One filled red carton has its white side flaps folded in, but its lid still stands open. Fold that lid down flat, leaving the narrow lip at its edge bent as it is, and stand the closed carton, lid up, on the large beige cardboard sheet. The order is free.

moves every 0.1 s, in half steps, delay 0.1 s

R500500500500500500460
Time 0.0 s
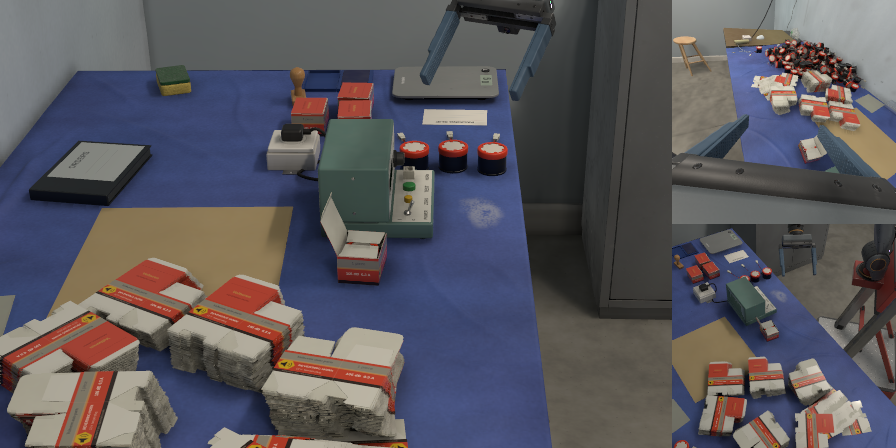C529 R540652623458556429414501551128e646563618

R498502500502498502460
R496506500506494502460
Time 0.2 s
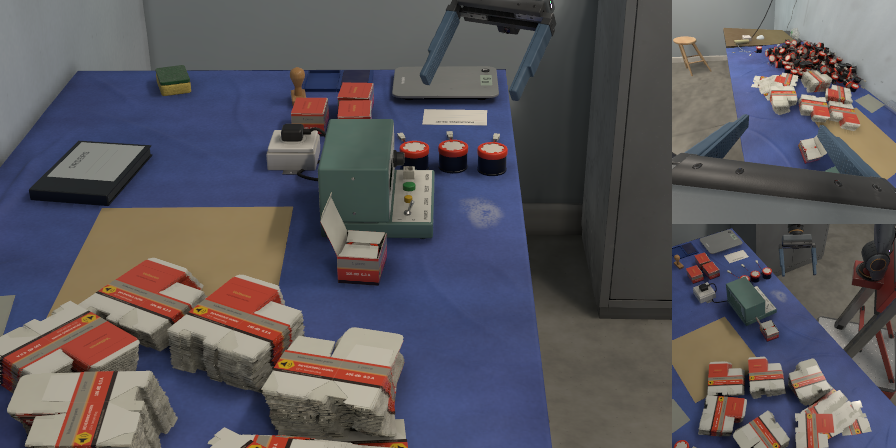C529 R540652623458556429414500551128e646563618

R492512499512488505500
R486518497519480509500
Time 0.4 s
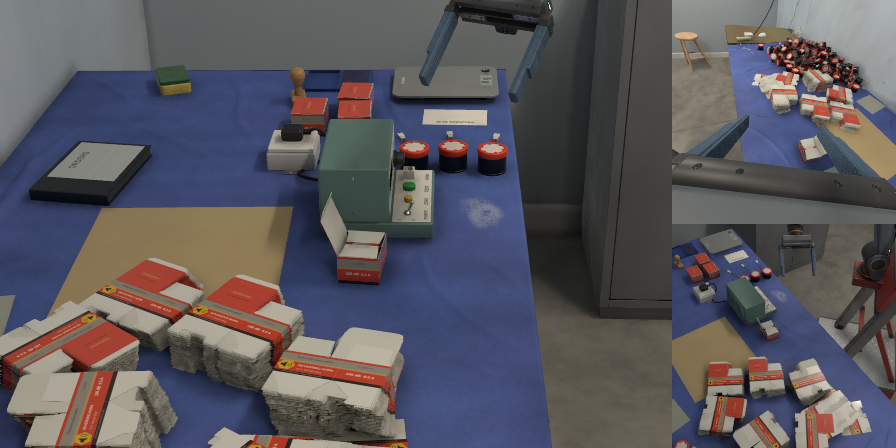C529 R540653623459558429413498549116e646563618

R480526496527470512460
R476532496535462515460
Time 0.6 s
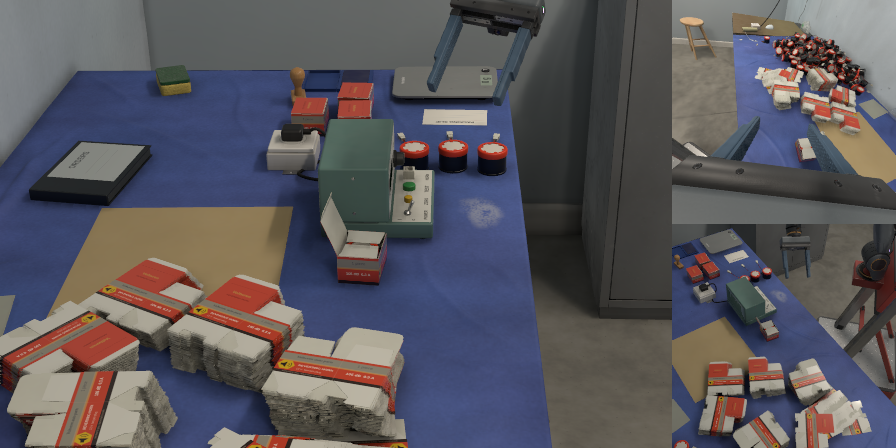C529 R538655622463562430409491541080e644564619

R472536496540458519460
R470538496542456519472
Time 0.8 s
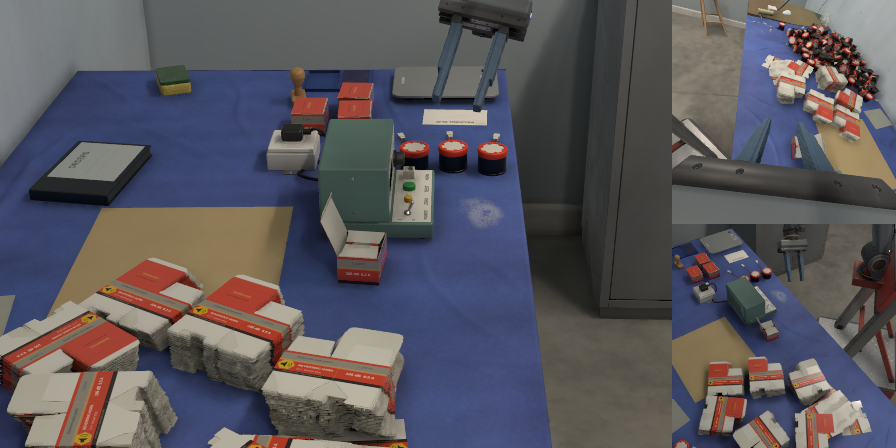C529 R535658622469569434405482525038e640564620

R468538497542456519500
R468538499544456521500
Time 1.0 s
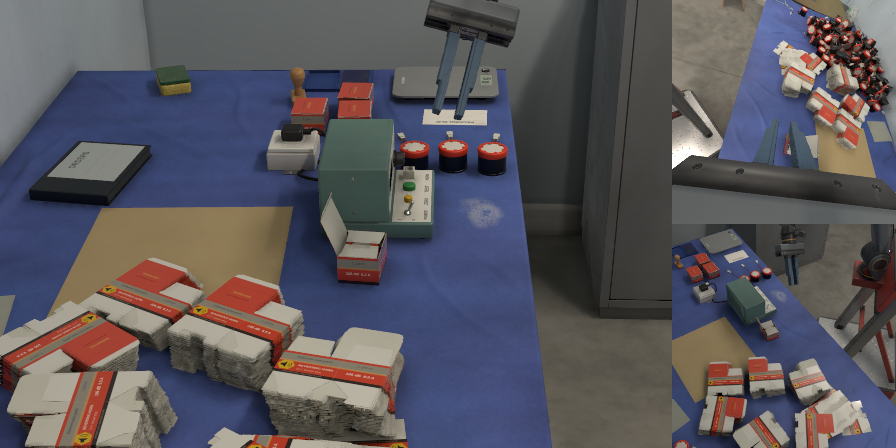C529 R532663622475576440404473506020e637565620

R468538499542456521500
R466538499542456519500
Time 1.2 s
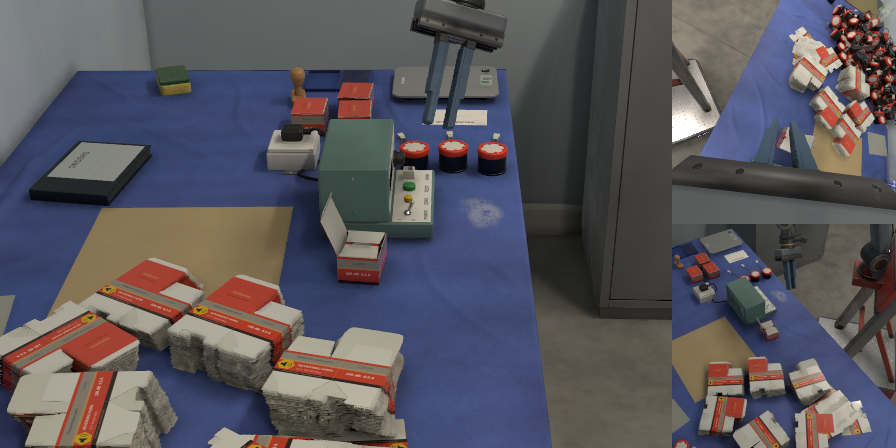C529 R529667621478583449407466485020e634565620

R464536501542456519500
R464534501544456521500
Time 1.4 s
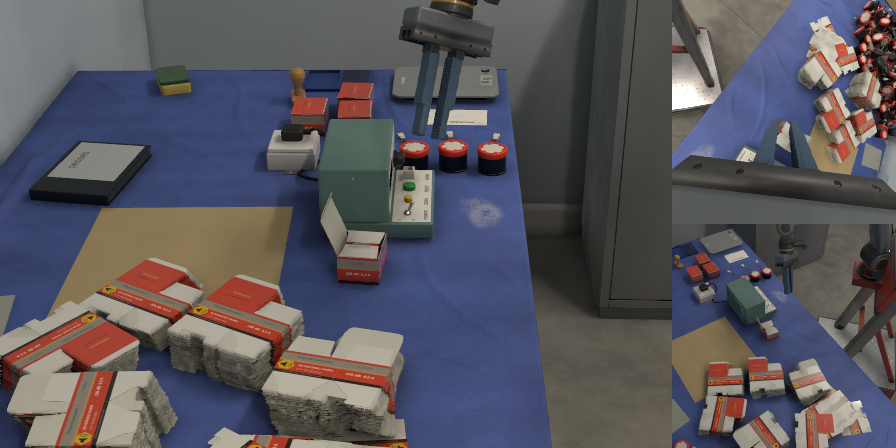C529 R525671621480589458413464465020e632566619

R464536501544456521500
R464534501542456519500
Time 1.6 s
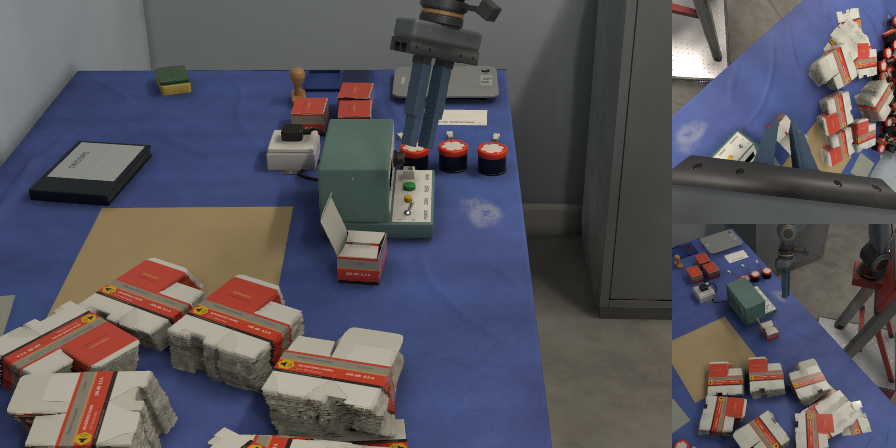C529 R521674622479593469423465446020e630566617

R462534501542456519500
R462534501544456521500
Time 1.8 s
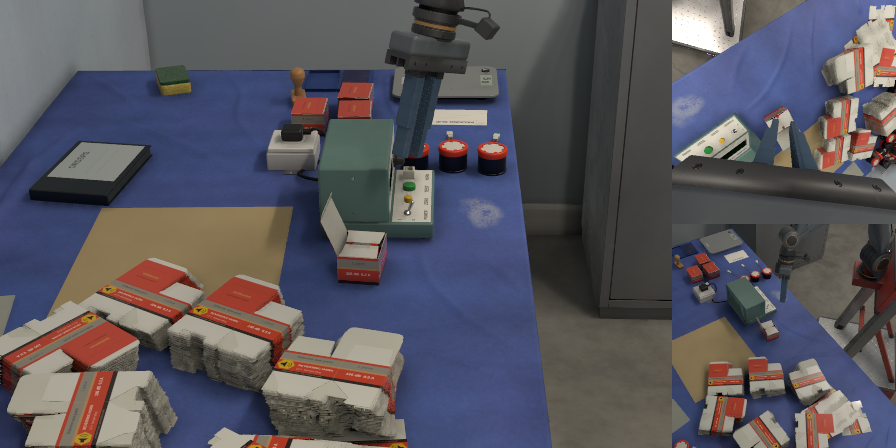C529 R517678622477595479436469430020e628567616

R462532499542456521500
R462530499540458519500
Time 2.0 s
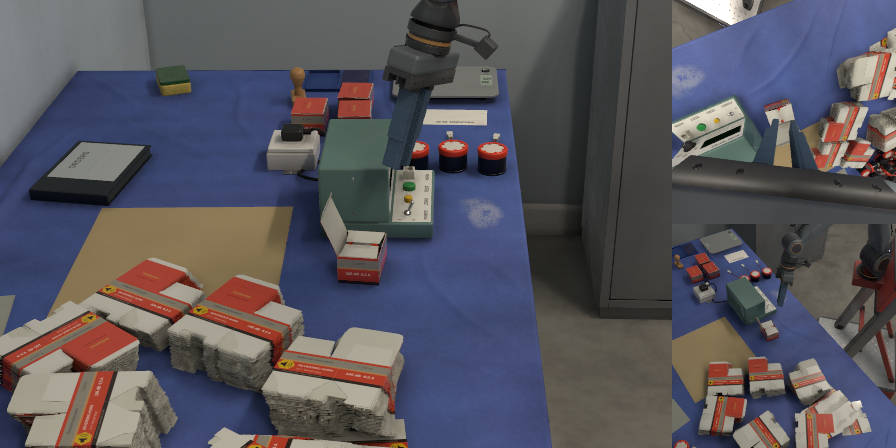C529 R513682622473596490451478416020e627567614

R464526501537462517500
R470522500531468516500
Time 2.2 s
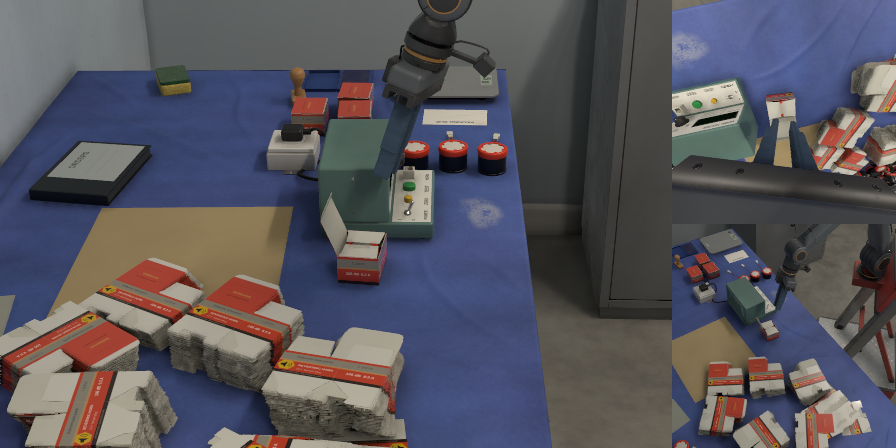C529 R509685622468595499465487407020e626567613

R478514500523478512500
R488510499515486507500
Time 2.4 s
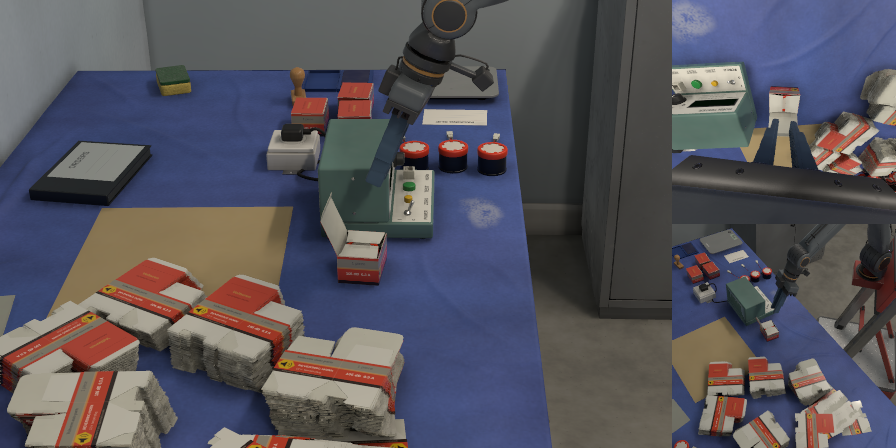C529 R506687622463593505476496403020e624568612

R494504500506492504500
R498502500
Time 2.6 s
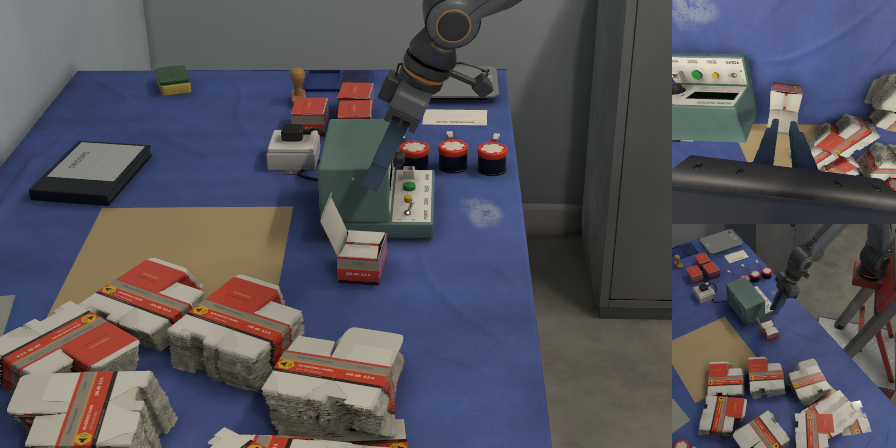C529 R505688622461592507481500402020e624568611

hold
hold
hold
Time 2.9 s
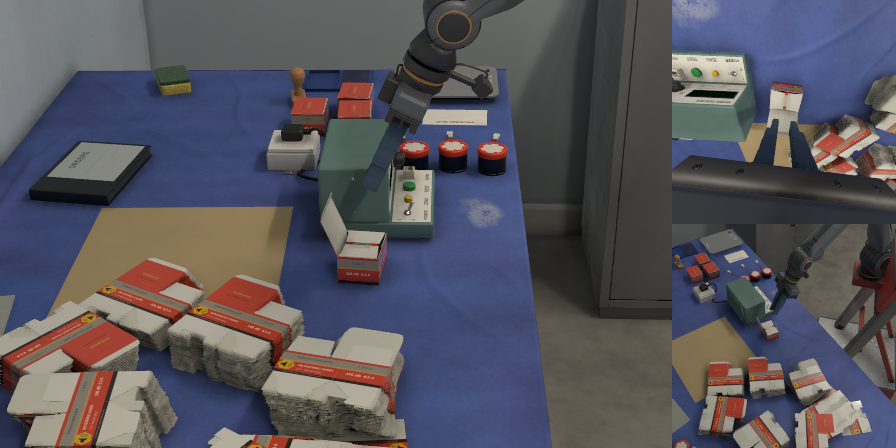C529 R505688622460591507481500402020e624568611

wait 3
R482504503500500494500
R462508507499500486500
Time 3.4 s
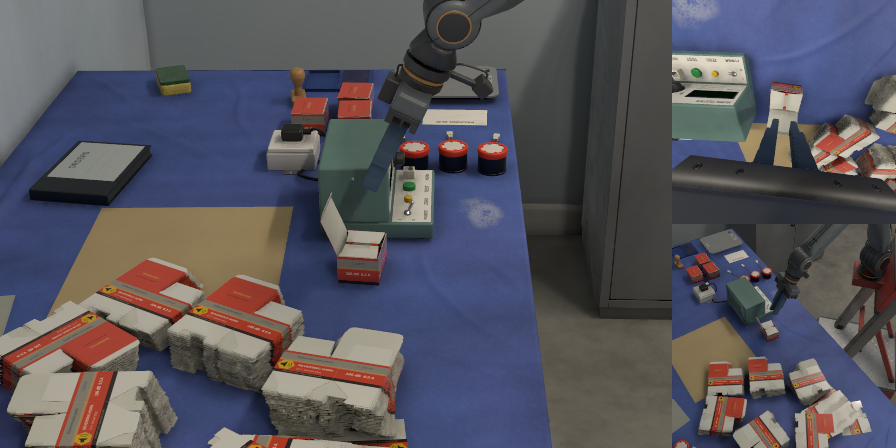C529 R505688622461592507481500402020e624568611

R431514514496500476500
R413516517496498470500
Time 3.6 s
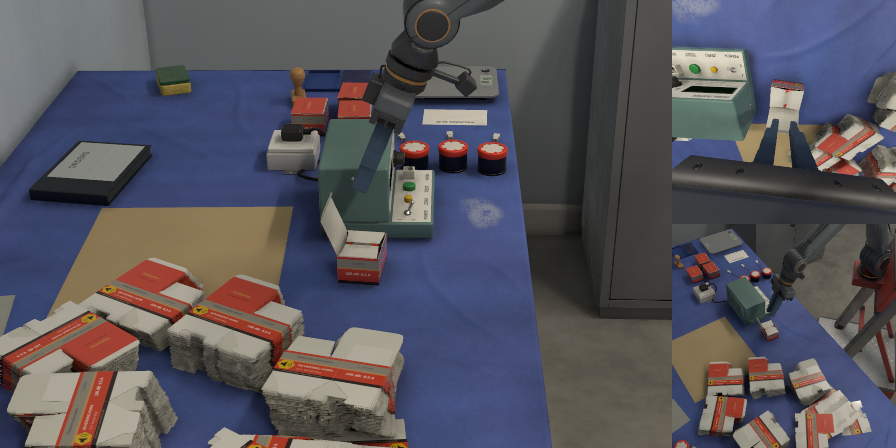C529 R500689623467594507481500402020e618570612

R411528517495498468500
R427534512496498472500
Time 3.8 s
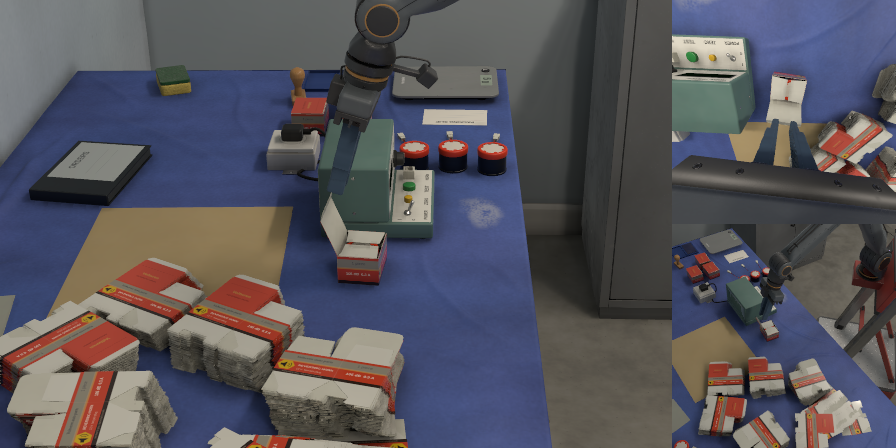C529 R490691625478597505482501402020e606576613

R458548507497500482500
R488556501497500492500
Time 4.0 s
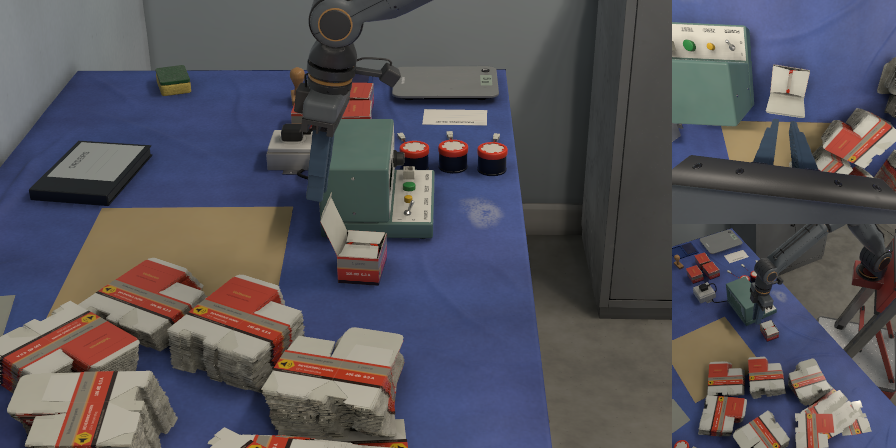C529 R483695626488599503482501402020e593585615

R522538496500500500500
R542516493500500506500
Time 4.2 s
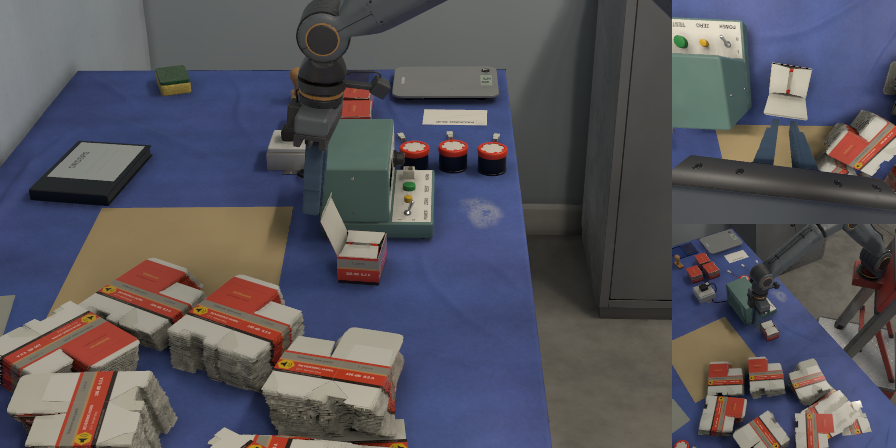C529 R483701626490599502482500402020e588589615

R555498490503500518500
R559502491504500528500
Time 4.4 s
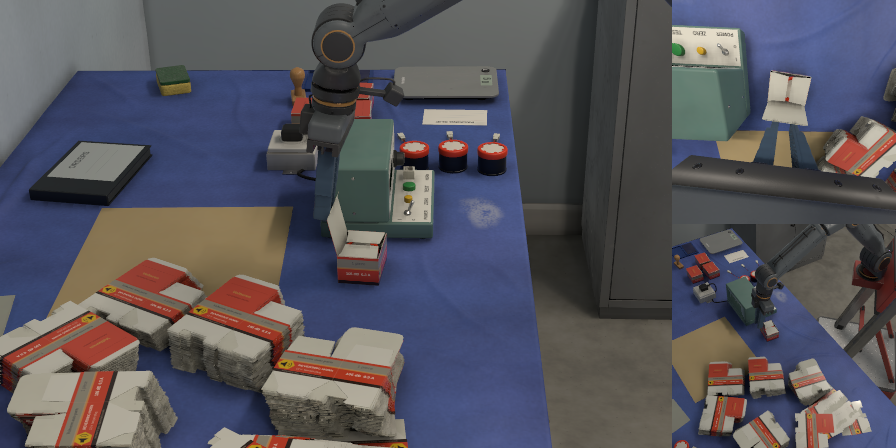C529 R488702625487599503482500402020e591586615

R557512491507500536500
R554528494507500536500
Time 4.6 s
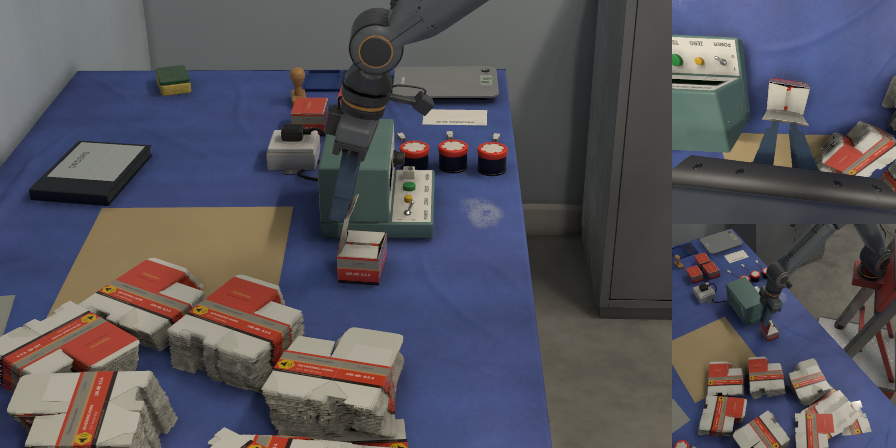C529 R494702624475597505482500402020e600580614

R540538493506500528500
R526538496504500520500
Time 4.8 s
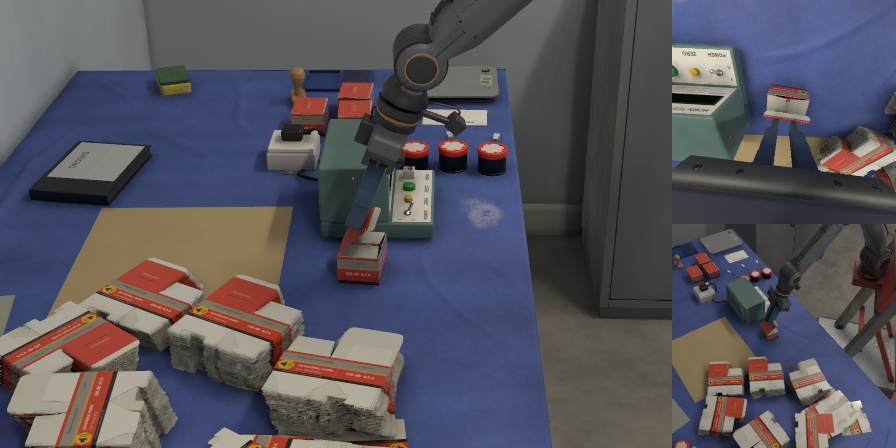C529 R500706623463593507482501402020e608575613

R512532497501500512500
R506522500
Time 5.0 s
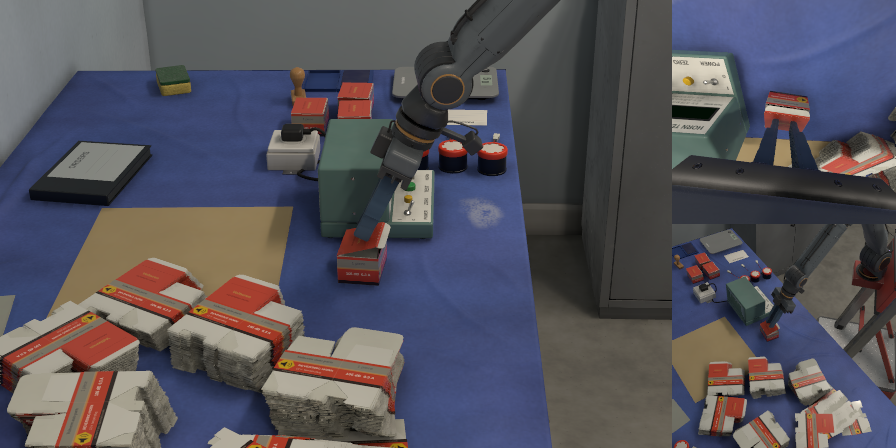C529 R502710622458590508482500402020e610574612

R502514500
R500504500
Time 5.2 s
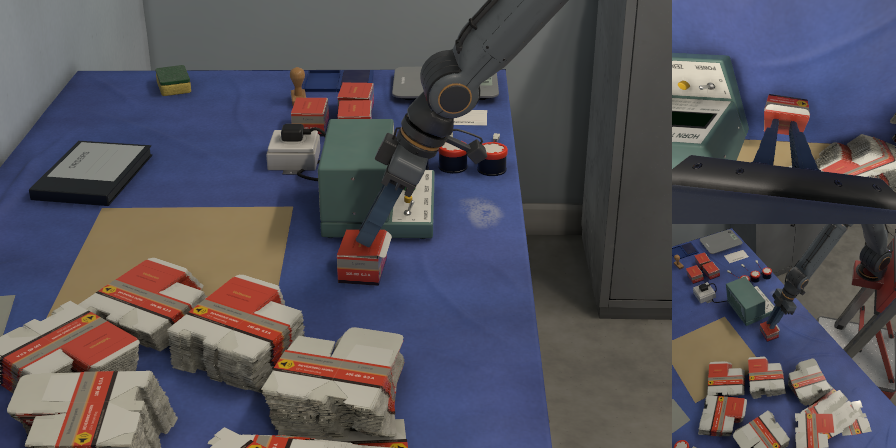C529 R502712622457590508482500402020e609574612

hold
hold
R506494500500500500540
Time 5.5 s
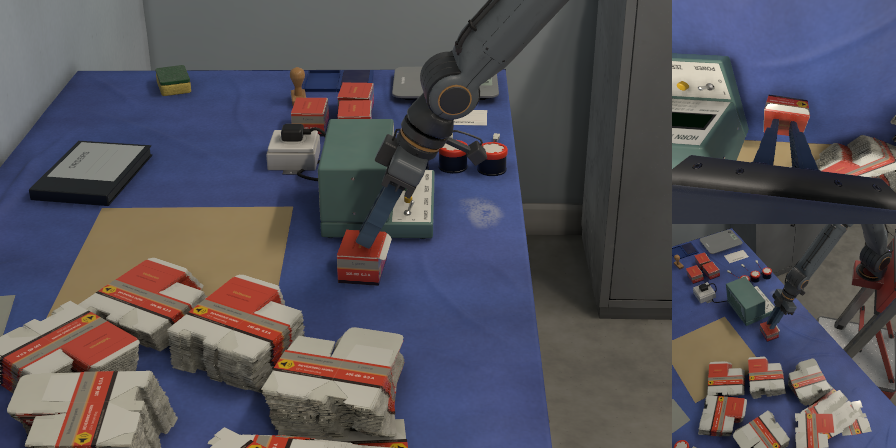C529 R502712622457590508482500402020e609574612

R514488497500500500540
R518488497500500500540
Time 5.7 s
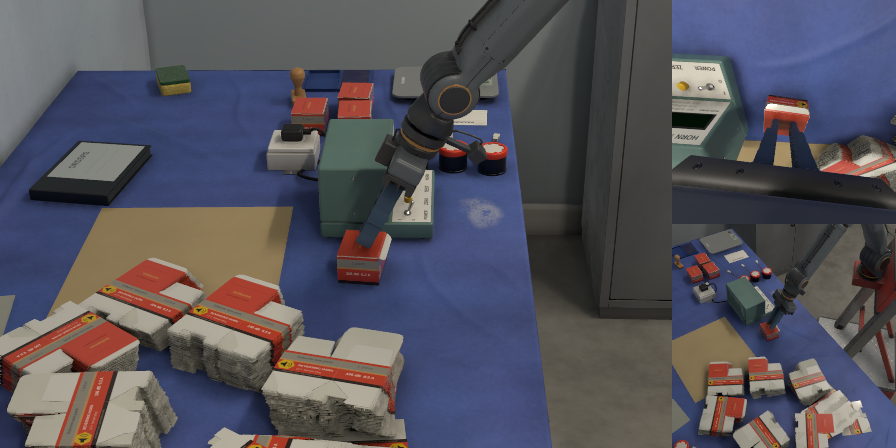C529 R503712622457590508482500402020e609574612

R514492497500500500540
R508496499500500500540
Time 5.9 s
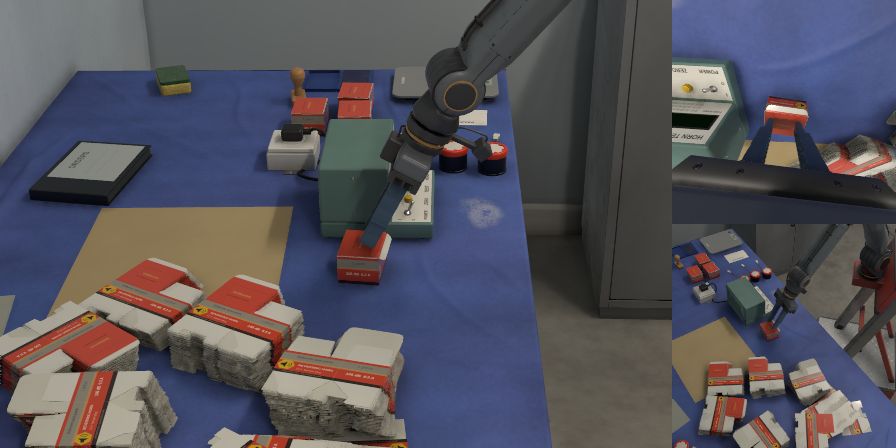C529 R504710622457590508482500402050e612573612

R504498500500500500536
hold
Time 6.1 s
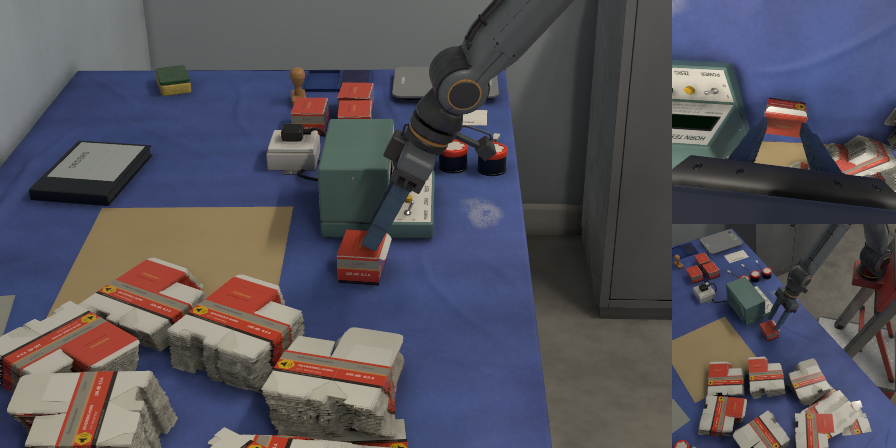C529 R505710622457590508482500402060e613572612

R500500500
hold
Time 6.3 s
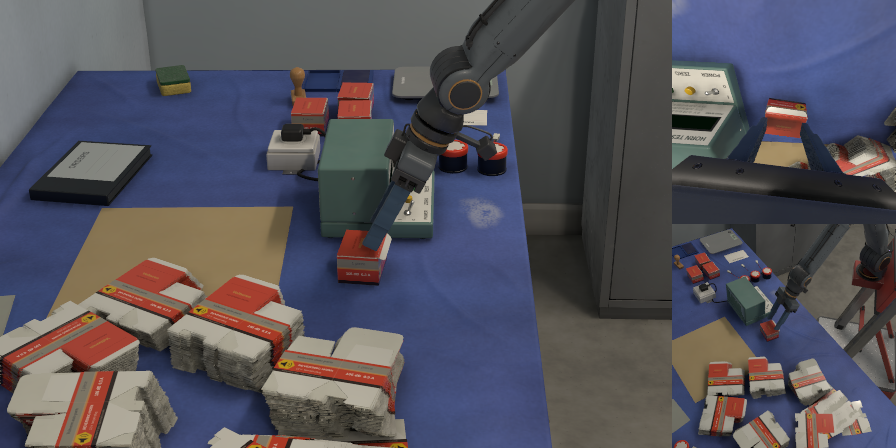C529 R506710622457590508482500402072e613572612

hold
hold
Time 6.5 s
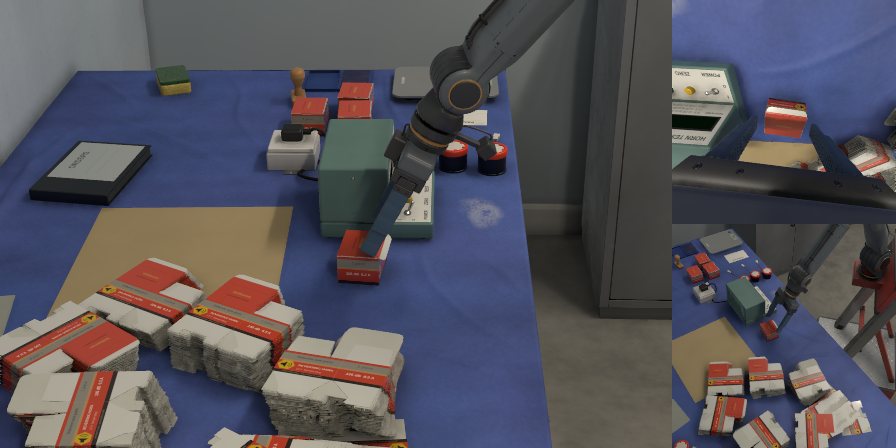C529 R506710622457590508482500402096e613572612

hold
R496506500
R492516501500500500497
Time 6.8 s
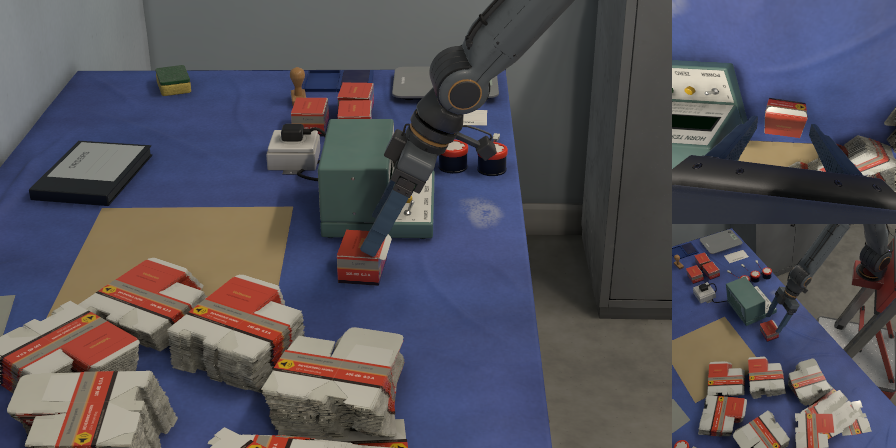C529 R505710622457590508482500402096e613572612

R486528501
R482536503
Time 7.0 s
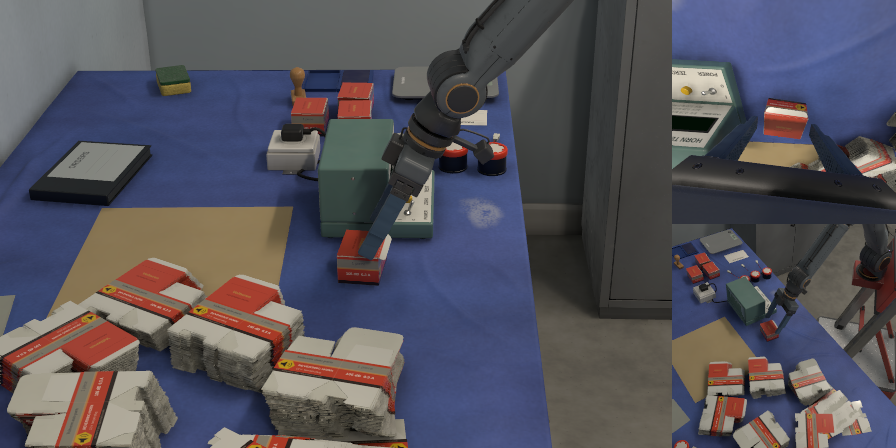C529 R504712622457590508482500402096e611573612

R480540504
R480538502500500500497
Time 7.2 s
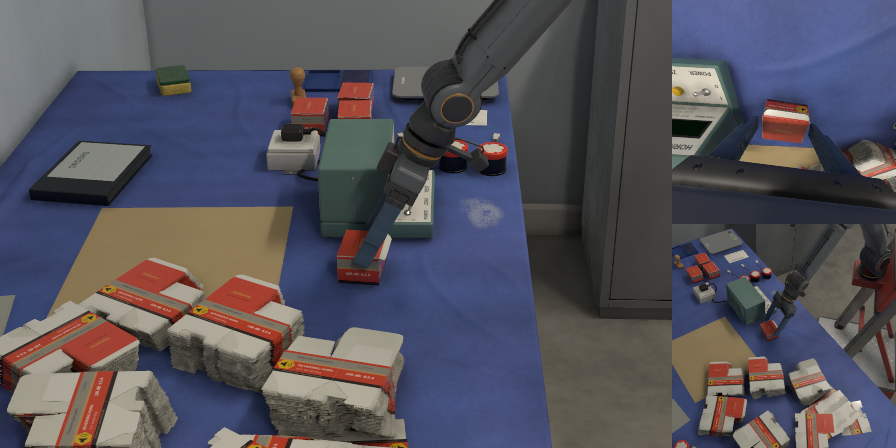C529 R502716622457590508482500402093e607575612

R484530501
R490520501500500500497
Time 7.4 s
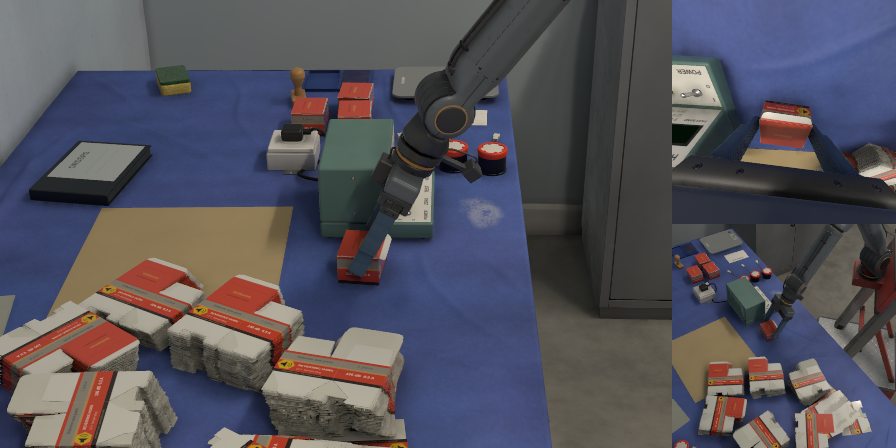C529 R500720622457590508482500402090e603577612

R494510502
R498504500500500500497
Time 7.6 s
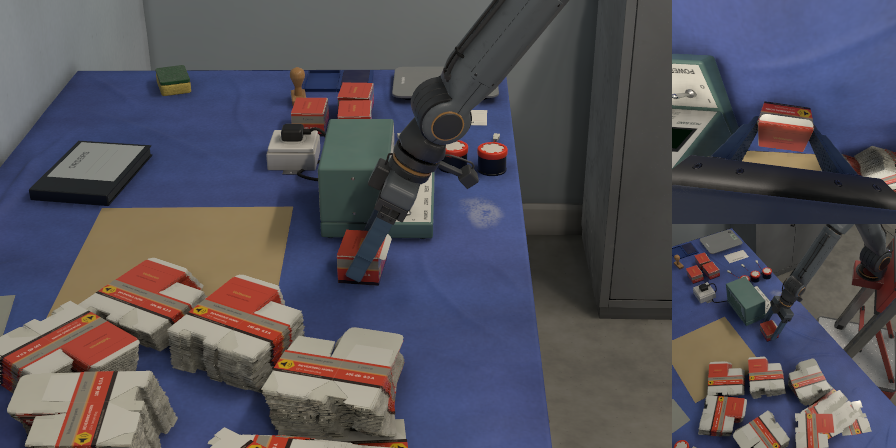C529 R500722622457590508482500402087e601579613

R500500500
R500498500500500500497
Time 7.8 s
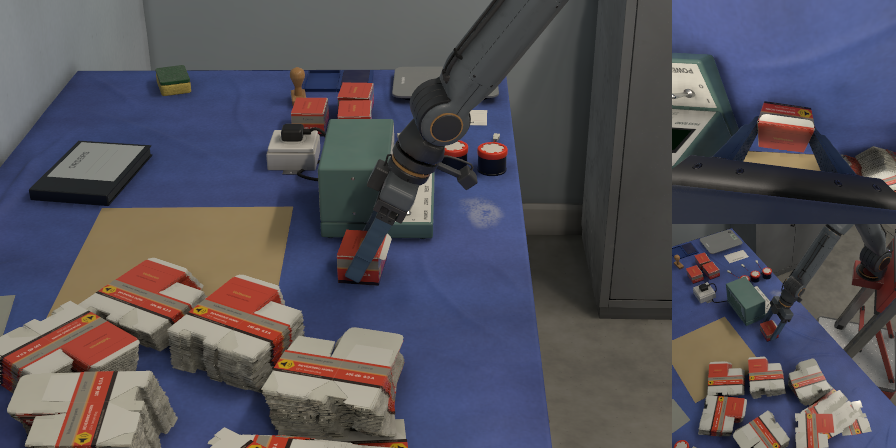C529 R499722622457590508482500402084e600579613

hold
R500500500500500500497
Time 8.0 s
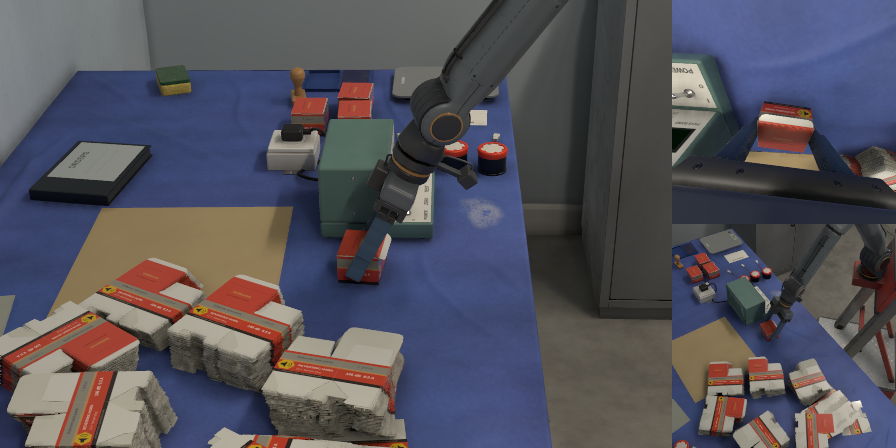C529 R499722622457590508482500402081e600579613

hold
hold
R500490500
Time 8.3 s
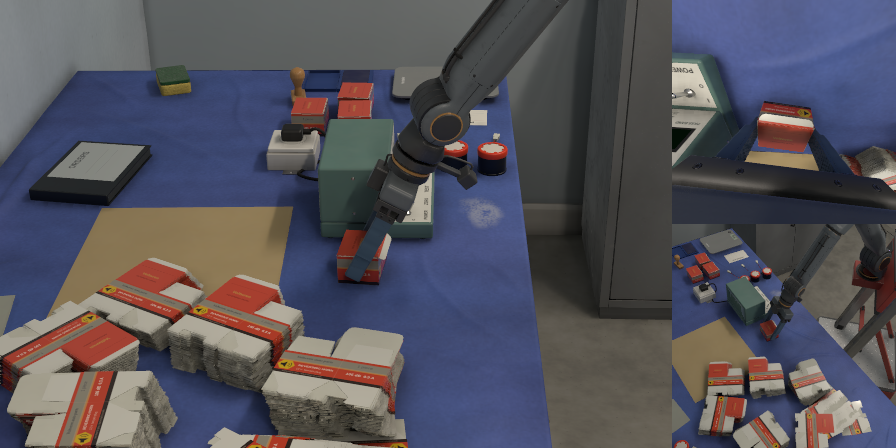C529 R499722622457590508482500402081e600579613

R498478500
R490462501
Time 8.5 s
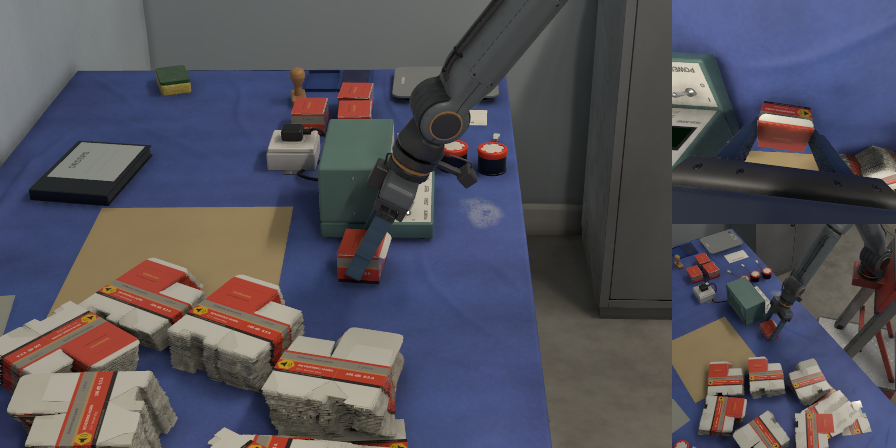C529 R499721622457590508482500402081e601579613

R482454501
R480460502
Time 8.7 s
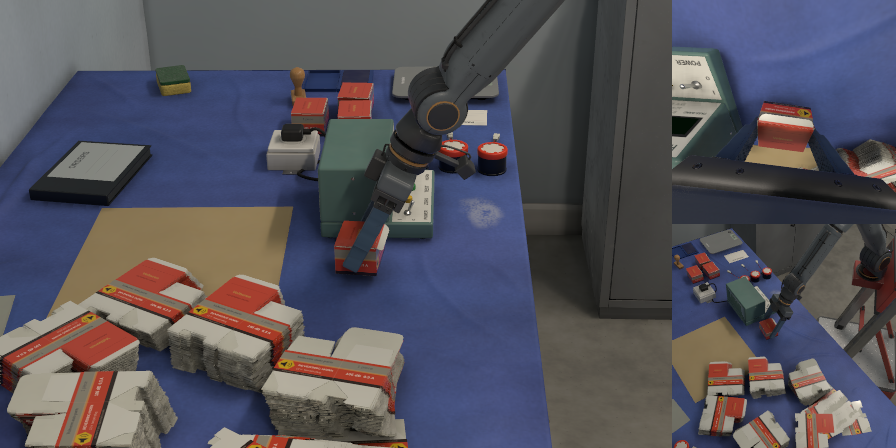C529 R498717623457590508482500402081e603578613

R482474501
R490488501
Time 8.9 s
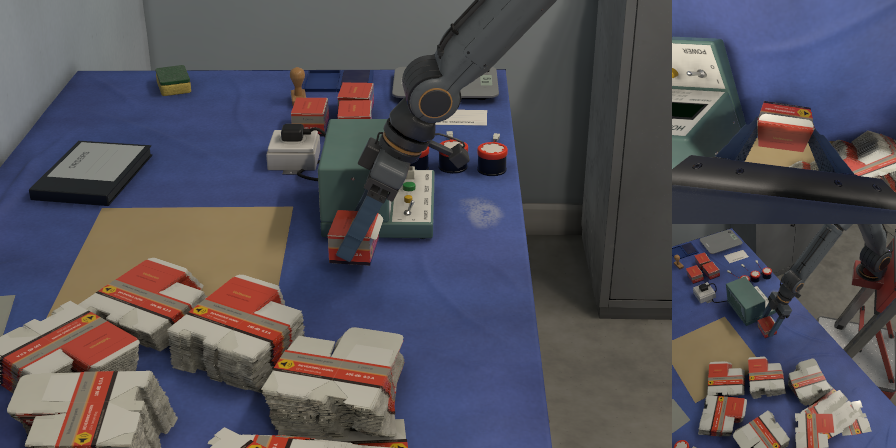C529 R496713623457590508482500402081e604577612

hold
R500500500
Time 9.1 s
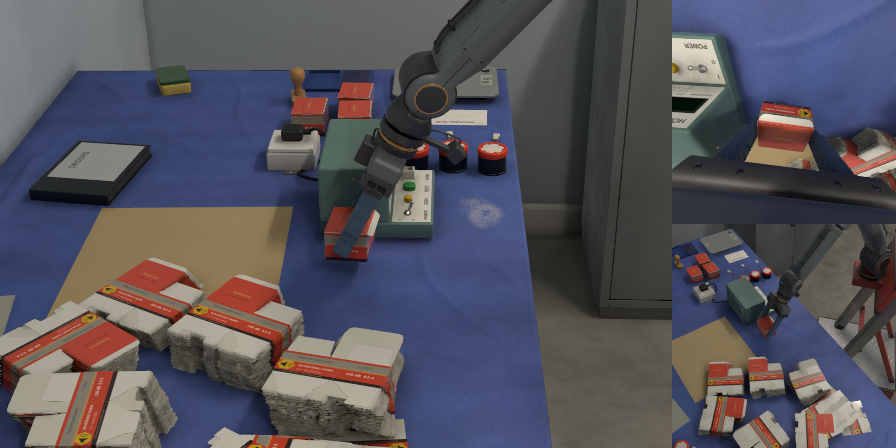C529 R495712623457590508482500402081e604577612

hold
R498500500
R488500501
R472500502
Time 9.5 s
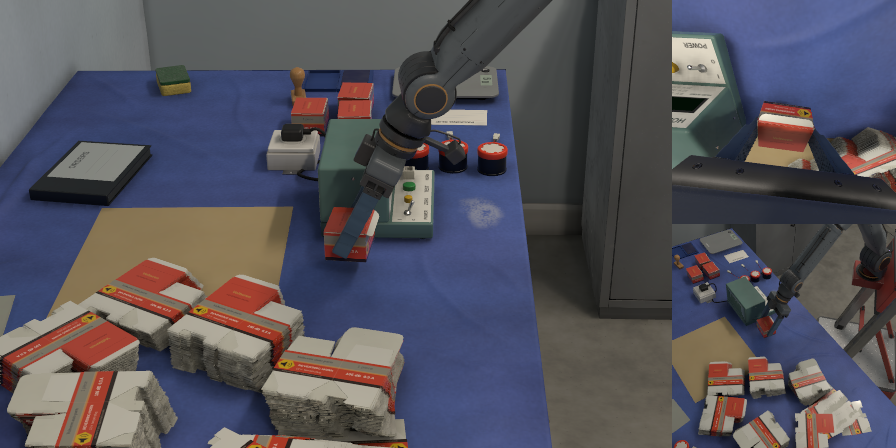C529 R494712623457590508482500402081e604577612

R444500504500502500500
R420498508500504500500
